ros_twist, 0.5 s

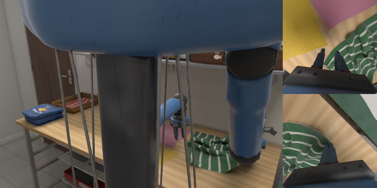R 572 -219 92, 8 -1 -100, -67 -74 -5, 2. L 567 148 108, 10 0 -100, 74 -67 7, 34. Base. Camera -512 -288 724, 81 51 -30, 53 -85 -2

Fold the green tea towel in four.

right_twist: {linear: {x: -0.002, y: -0.016, z: 0.000}, angular: {x: 0.01, y: -0.03, z: 0.01}}
right_gripper: {position: 0.001}
left_twist: {linear: {x: 0.000, y: 0.000, z: 0.000}, angular: {x: 0.00, y: 0.00, z: 0.00}}
left_gripper: {position: 0.034}
cmd_vel: {linear: {x: 0.000, y: 0.000}, angular: {z: 0.000}}
